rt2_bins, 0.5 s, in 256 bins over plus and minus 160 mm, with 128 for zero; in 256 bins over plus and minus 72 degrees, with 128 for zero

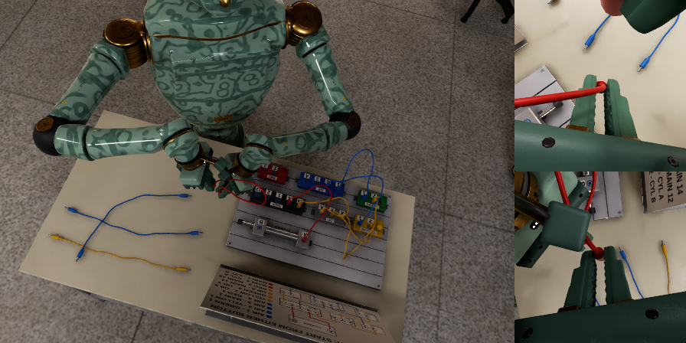R 433 -93 1134, 20 29 -94, 91 -40 7, 10. L 417 -59 1025, 13 -50 -86, -97 -24 0, 10. Base. Camera 830 -144 2083, -39 17 -90, 23 97 9

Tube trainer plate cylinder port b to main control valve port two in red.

0 162 194 60 143 128 158 254 121 206 119 128 127 119 254 128 128 128
